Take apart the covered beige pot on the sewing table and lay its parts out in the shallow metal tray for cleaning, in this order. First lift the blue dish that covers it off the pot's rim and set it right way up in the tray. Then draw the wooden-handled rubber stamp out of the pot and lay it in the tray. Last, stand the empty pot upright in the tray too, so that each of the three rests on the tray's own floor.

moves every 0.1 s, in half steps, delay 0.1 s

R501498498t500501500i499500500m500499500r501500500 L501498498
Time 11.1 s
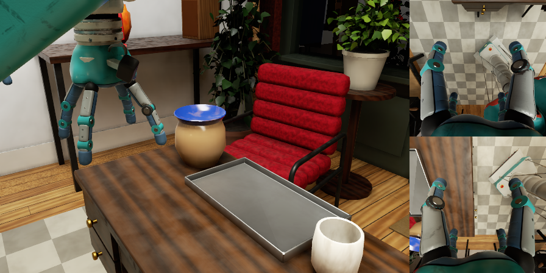C522 R468545363500600499402500518126t500427623i572500623m500572623r428500623e495485297 L390535412499600500598501481126t500573623i573500623m500427623r427500623e319494407

R498498508501500498500t500509500i491500500m500491500r509500500e522534519
R501498522504500497500t500512500i488500500m500488500r512500500e554598550
R504500535504500495500t500511499i489500499m500489499r511500499e567650580 L500498500
R507504552508502493500t500508499i490500499m500490499r510500499e546644601
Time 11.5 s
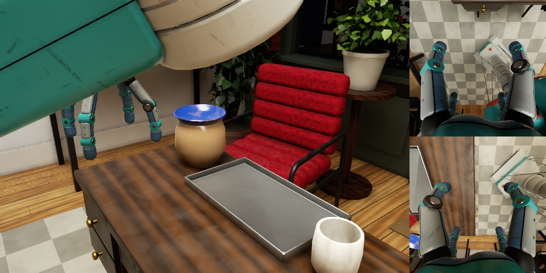C522 R468545367501600500402501518111t500438624i562500624m500562624r438500624e501494301 L390535412499600500598501481126t500573623i573500623m500427623r427500623e319494407

R499502572510502487500t500506500i489500500m500489500r511500500e516586607
R495504586511502485500t500505500i488500500m500488500r512500500e496534598
R496504598512500484500t500505500i488500500m500488500r512500500e487512593
R499504606513500482500t500506500i488500500m500488500r512500500e483502589
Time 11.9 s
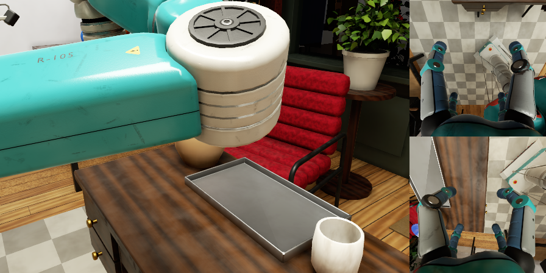C522 R468547384511599507402510519090t500445623i549500623m500549623r451500623e506515322 L390535412499600500598501481126t500573623i573500623m500427623r427500623e319494407

R498504607515500483500t500508500i488500500m500488500r512500500e475488581
R498506607515500483500t500509500i488500500m500488500r512500500e471482577
R500506608515500483500t500509500i488500500m500488500r512500500e467486575
R500504608516500481500t500511500i489500500m500489500r511500500e466498573
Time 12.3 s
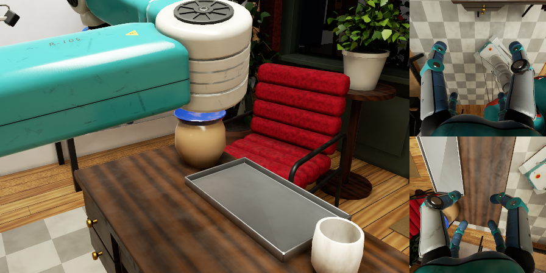C522 R468548407525596516404521520067t500455623i536500623m500536623r464500623e501513341 L390535412499600499598501481126t500573623i573500623m500427623r427500623e319495407

R499508606516500481500t500512500i495500500m500495500r505500500
R500508608515500483500t500512500i496500500m500496500r504500500
R499508610515500483500t500503500i495500499m500495499r505500499
R500506608515500483500t500512496i479500492m500479492r521500492
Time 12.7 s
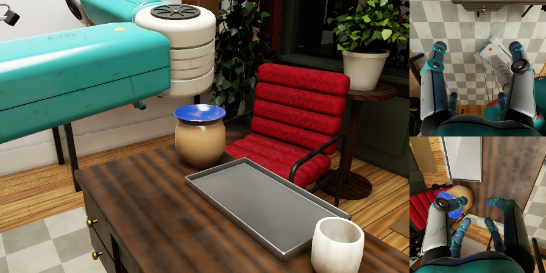C522 R469550431538589525408533523046t500469623i528500623m500528623r472500623e493514358 L390535412499600500598501481126t500573623i573500623m500427623r427500623e319494407

R501508606515500483500t500503500i498500500m500498500r502500500
R504514597512500484500t500512496i487500494m500487494r513500494
R508522579510500487500t500499502i510500503m500510503r490500503
R512530559509498491500
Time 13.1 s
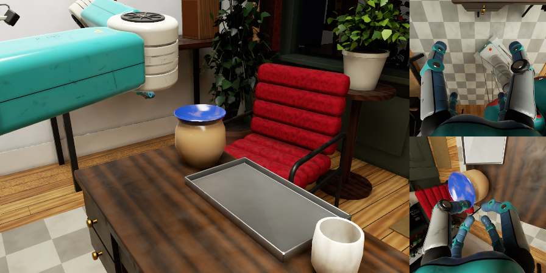C522 R469552453549581532413542526025t500478621i516500619m500516619r484500619e480517371 L390535412499600500598501481126t500573623i573500623m500427623r427500623e319494407

R517536539
R519540526504500497500
R518542519i502500501m500502501
R517542515
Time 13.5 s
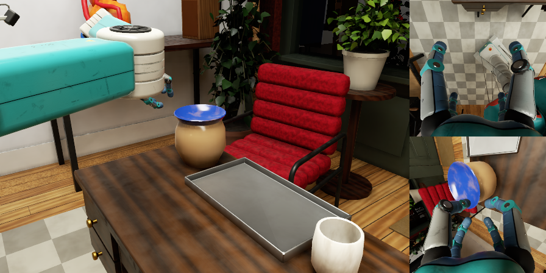C522 R472560462552578535415545527039t500474623i526500623m500526623r474500623e475521376 L390535412499600500598501481126t500573623i573500623m500427623r427500623e319494407

R515538509
R514528504
R506512501
hold
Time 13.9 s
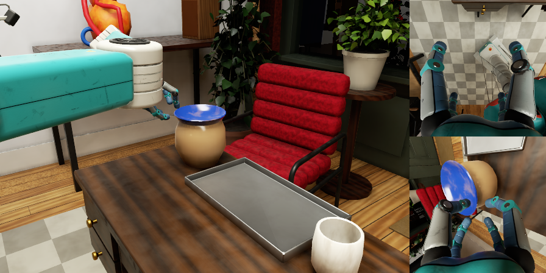C522 R475567464552578535415545527040t500474623i527500623m500527623r474500623e474525377 L390535412499600499598501481126t500573623i573500623m500427623r427500623e319494407

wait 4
R499494497
hold
hold
R501496498
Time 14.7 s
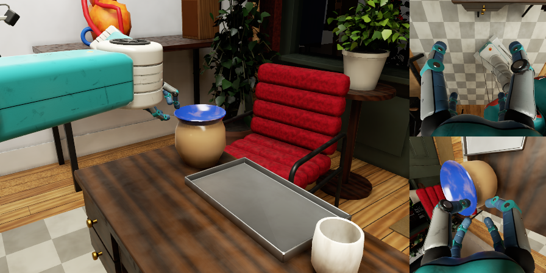C522 R475567464552578535415545527040t500474623i527500623m500527623r474500623e474525377 L390535412499600499598501481126t500573623i573500623m500427623r427500623e319494407

hold
R508500497
R521510499
R531518499
R530520503
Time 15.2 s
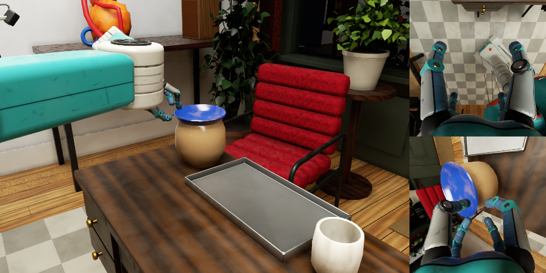C522 R477568464552578536415545527040t500474623i527500623m500527623r474500623e474526376 L390535412499600500598501481126t500573623i573500623m500427623r427500623e319494407

R522518506
R516518508
R514514504
R506506501
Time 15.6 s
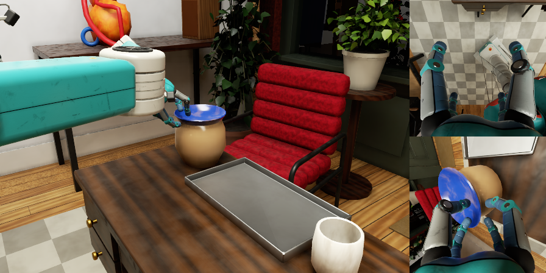C522 R482573466552578535415545527040t500474623i527500623m500527623r474500623e474528376 L390535412499600499598501481126t500573623i573500623m500427623r427500623e319494407

hold
R498496499t500504500i496500500m500496500r502500501
Rt500505500i495500500m500495500r504500501
Rt500505500i495500500m500495500r505500500
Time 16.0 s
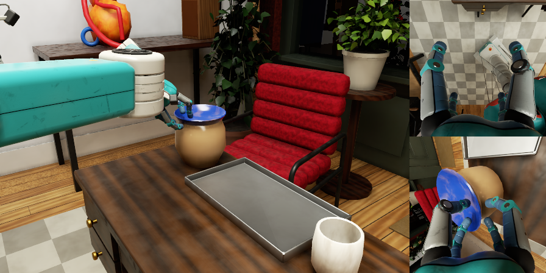C522 R483574466552578535415545527038t500475623i526500623m500526623r474500623e474529376 L390535412499600500598501481126t500573623i573500623m500427623r427500623e319494407

Rt500505500i494500500m500494500r506500500
Rt500505500i495500500m500494500r506500500
Rt500505500i494500500m500494500r506500500
Rt500505500i494500500m500494500r506500500
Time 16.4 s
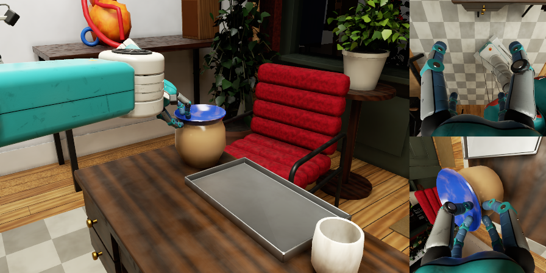C522 R483574466552578535415545527025t500481623i520500623m500520623r480500624e474529376 L390535412499600499598501481126t500573623i573500623m500427623r427500623e319494407

Rt500505500i494500500m500494500r506500500
Rt500505500i494500500m500494500r506500500
Rt500505499i494500499m500499499r506500499
Rt500505500i499500499r506500499
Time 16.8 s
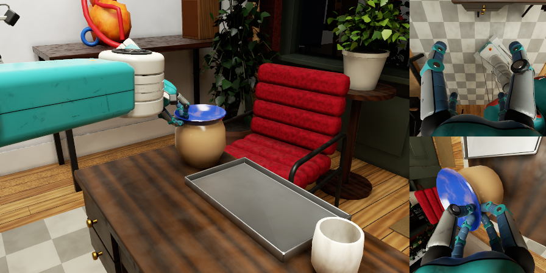C522 R483574466552578535415545527013t500487623i514500624m500514624r486500624e474529376 L390535412499600499598501481126t500573623i573500623m500427623r427500623e319494407

Rt500505500r506500500
Rt500505500r505500500
Rt500506500r506500500
Rt500506496i490500496m500491496r509500495
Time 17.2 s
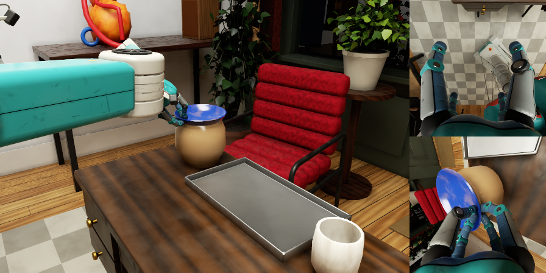C522 R483574466552578535415545527010t500492624i514500624m500515623r492500624e474529376 L390535412499600499598501481126t500573623i573500623m500427623r427500623e319494407

Rt500519486i473500482m500473483r526500479
Rt500528474i461500465m500462466r537500460
Rt500526479i465500470m500466471r533500467
R499494497t500522483i469500475m500470476r529500473
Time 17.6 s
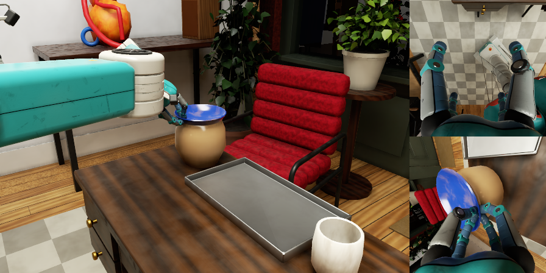C522 R483574466552578535415545527004t500494622i511500622m500512622r496500622e474529376 L390535412499600499598501481126t500573623i573500623m500427623r427500623e319494407

R499476497
R499456497503502499500
R508448488504506497500
R521454474502512496500
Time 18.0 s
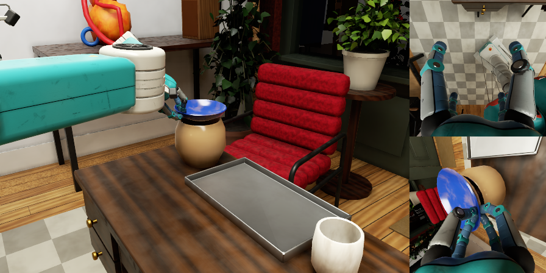C522 R483569466552578535415544528004t500494623i511500622m500512622r495500622e474527376 L390535412499600499598501481126t500573623i573500623m500427623r427500623e319494407

R539470454501522498500t500525479i466500470m500466471r532500468
R554486437500530500500t500527476i463500465m500464466r535500462
R564496424500534500500t500529473i461500460m500461461r537500457
R568496421500536500500
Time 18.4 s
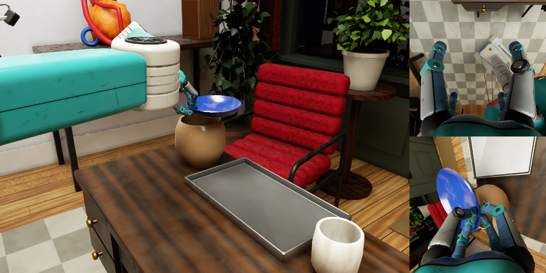C522 R493565455558577526421545543004t500494622i511500622m500512622r496500622e480524371 L390535412499600499598501481126t500573623i573500623m500427623r427500623e319494407

R568496419500538500500
R568496421500538500500
R568500421498538499500
R567510423498538499500
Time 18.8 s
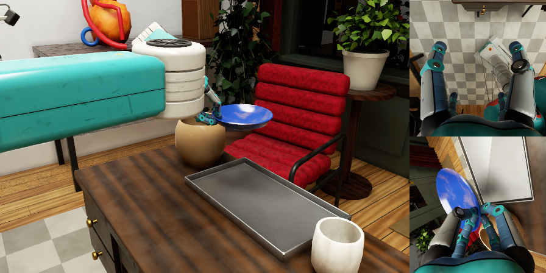C522 R508565438563577509436544563004t500494622i511500622m500512622r496500622e489524362 L390535412499600499598501481126t500573623i573500623m500427623r427500623e319494407

R563530426500536500500
R559552430500532500500e523516464
R554566437498530499500e516520470
R550572446498528499500
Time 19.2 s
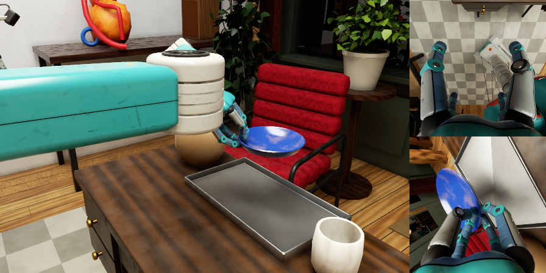C522 R522574422562578493454544577004t500494622i511500622m500512622r496500622e495526354 L390535412499600499598501481126t500573623i573500623m500427623r427500623e319494407

R543576450500524500500
R540574452500522500500
R529562465501516498500
R516556481501510498500
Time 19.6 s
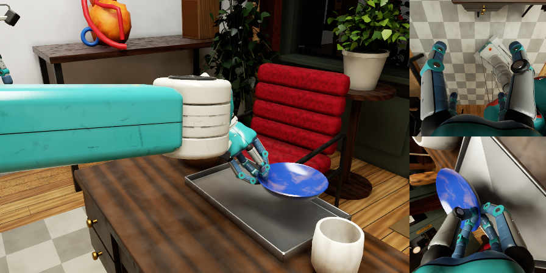C522 R531591412560578481468544584004t500494622i511500622m500512622r496500622e497533350 L390535412499600499598501481126t500573623i573500623m500427623r427500623e319494407

R506546492
R500540496
R499530497
R499520497
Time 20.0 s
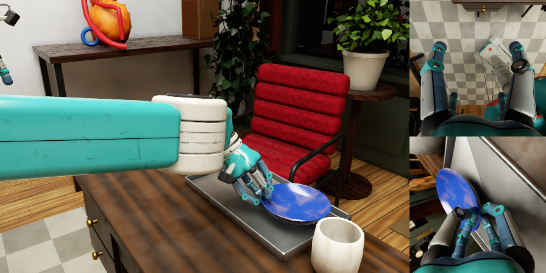C522 R532601410560578480470544585004t500494622i511500622m500512622r496500622e496539350 L390535412499600499598501481126t500573623i573500623m500427623r427500623e319494407

R499510497
hold
hold
hold
Rt500526476i463500464m500463465r535500462
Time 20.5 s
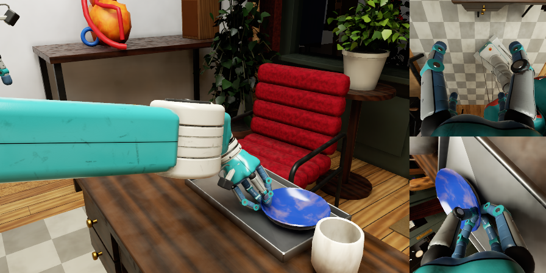C522 R532604410560578480470544585004t500495622i511500622m500512622r496500622e495540351 L390535412499600500598501481126t500573623i573500623m500427623r427500623e319494407

R500496500t500513488i476500482m500476482r520500481
Rt500493498i499500497m500499497r496500497
Rt500485501i510500501m500509501r484500501
R499494497500500500500t500484502i512500502m500511502r482500502
Rt500487502i512500502m500511502r482500503
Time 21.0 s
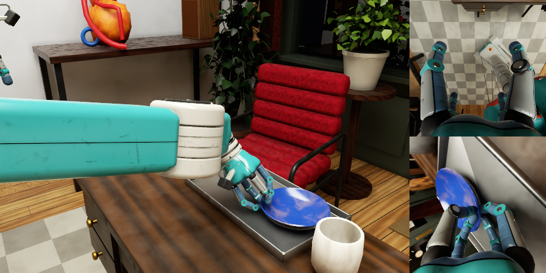C522 R532604410560578480470544585012t500488621i513500621m500514621r491500620e495540351 L390535412499600499598501481126t500573623i573500623m500427623r427500623e319494407

R498494499t500496501i505500501m500505501r493500501
R490480502t500501500i501500500m500501500r499500500
R479462508i499500500m500499500r502500500
R473450511499496502500r502500500
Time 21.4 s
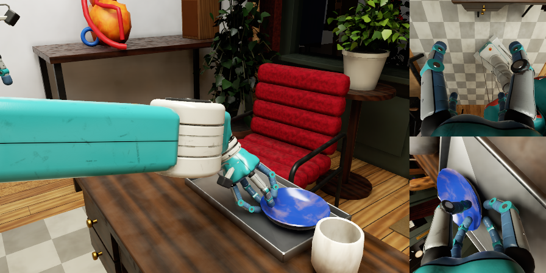C522 R531602411560578480470544584032t500477623i522500623m500523623r477500623e495540351 L390535412499600499598501481126t500573623i573500623m500427623r427500623e319494407

R470450517498488504500t500495500i504500500m500504500r496500500
R472456522497478505500t500495500
R477464527497472505500i504500500
R476466533497466507500
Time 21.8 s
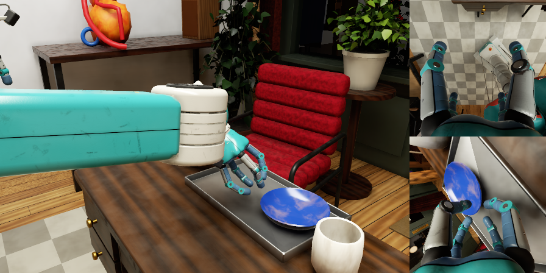C522 R525593414559579484462545581036t500475623i524500623m500524623r475500623e496535351 L390535412499600499598501481126t500573623i573500623m500427623r427500623e319494407

R476466533494464508500
R478466534497464507500
R478466534497464507500e501478503
R476466533497464507500e500478504
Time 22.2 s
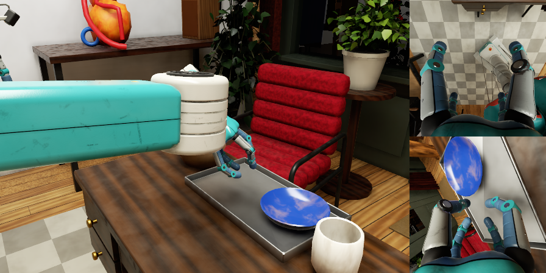C522 R520586422557582497440544567039t500473623i526500623m500526623r474500623e496532351 L390535412499600499598501481126t500573623i573500623m500427623r427500623e319494407

R476466533496464509500e498480508
R477464536496464509500
R478466534497464507500
R477466536497464507500
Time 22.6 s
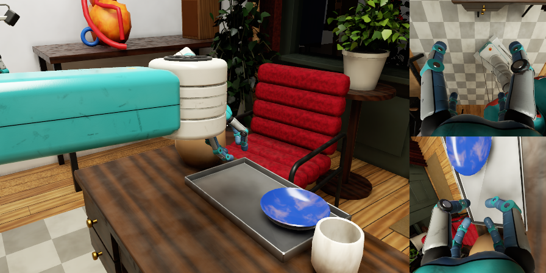C522 R515579430551585508422542547039t500473623i526500623m500526623r473500623e496527353 L390535412499600499598501481126t500573623i573500623m500427623r427500623e319494407

R478466534497464507500
R477466536496464509500
R476472533496464509500
R478478534497464507500
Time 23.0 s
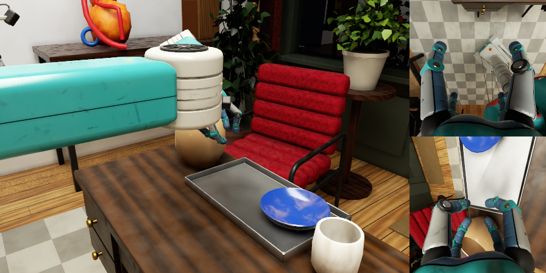C522 R510573438542589518410538523039t500473623i526500623m500526623r473500623e495525355 L390535412499600500598501481126t500573623i573500623m500427623r427500623e319494407

R477484536497464507500
R477492536497464507500
R477498536497464507500
R476500537497464507500
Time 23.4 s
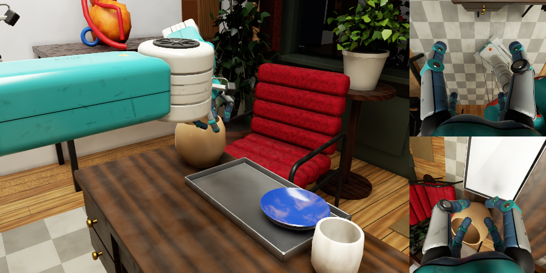C522 R505570446531592525406533496039t500473623i526500623m500526623r473500623e491524360 L390535412499600500598501481126t500573623i573500623m500427623r427500623e319494407

R476500537497464507500
R477500536497464507500
R477502536496464509500
R479502536497468507500
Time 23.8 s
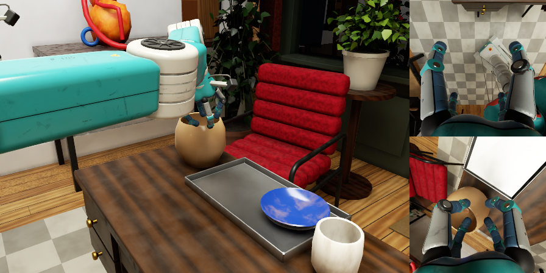C522 R499571454518594528408526470039t500473623i526500623m500526623r473500623e486525366 L390535412499600500598501481126t500573623i573500623m500427623r427500623e319494407

R480502533497470505500
R485500524497476505500
R489498515498484504500
R494498508500492500500
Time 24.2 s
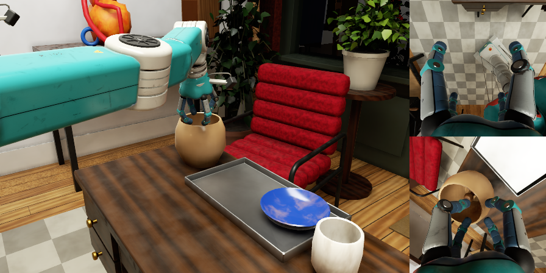C522 R495572461506596527416520450039t500473623i526500623m500526623r473500623e475524376 L390535412499600500598501481126t500573623i573500623m500427623r427500623e319494407

hold
hold
R502496496500500500500
hold
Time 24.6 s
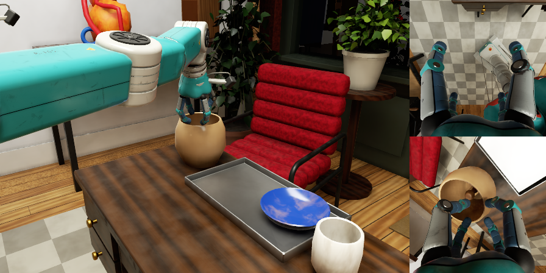C522 R494572463505596528418520447039t500473623i526500623m500526623r473500623e472524378 L390535412499600500598501481126t500573623i573500623m500427623r427500623e319494407

R499496497
hold
R499500497
R498514495497500501500
R495528491495500502500
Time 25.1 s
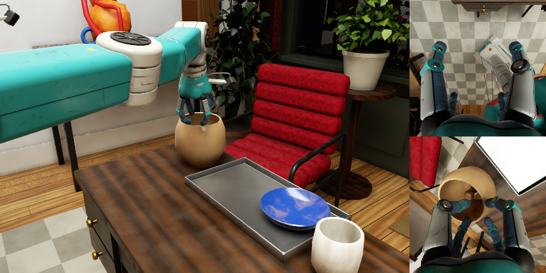C522 R494572462505596527418519446039t500473623i526500623m500526623r473500623e473524377 L390535412499600499598501481126t500573623i573500623m500427623r427500623e319494407

R493534490493500501500
R496532489494500499500
R496528489494500499500
R498522490495500502500
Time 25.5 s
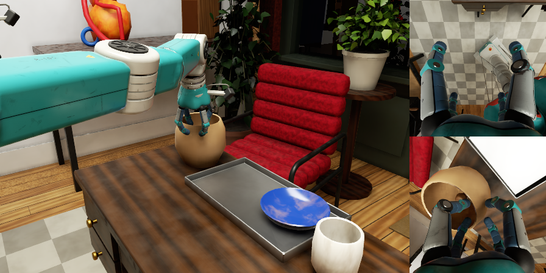C522 R493580461505597522418516446039t500473623i526500623m500526623r473500623e471527378 L390535412499600499598501481126t500573623i573500623m500427623r427500623e319494407

R497510492
R498502495
hold
Rt500504500i496500500m500496500r504500500
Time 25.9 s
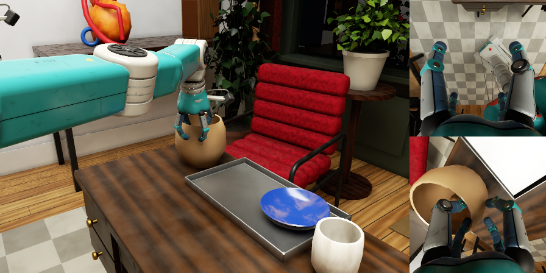C522 R493582460504598521418515445040t500473623i526500623m500526623r473500623e470528379 L390535412499600499598501481126t500573623i573500623m500427623r427500623e319494407

Rt500505500i495500500
Ri495500500m500495500r505500500
Rt500505500i495500500m500495500r505500500
Rt500505500i495500500m500495500r505500500
